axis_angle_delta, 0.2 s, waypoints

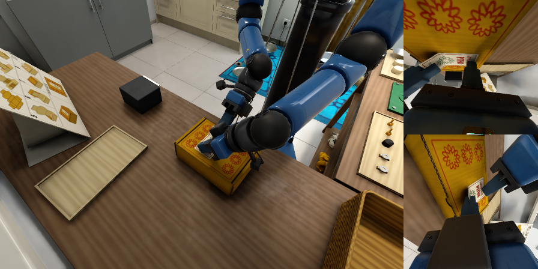R 509 -46 855, 77 -4 -64, 64 -3 77, 0. L 585 -52 855, 7 -65 -76, 99 -5 14, 0. Base. Camera 847 127 1308, -51 -36 -78, -60 80 2

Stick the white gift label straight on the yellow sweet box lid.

right position: -0.1 0.1 0.1; rotation: 0.09 0.61 0.79 0.1; gripper: 1.1
left position: 0.0 0.1 -0.6; rotation: 0.87 0.27 0.41 0.3
base: 0.0 0.0 0.0
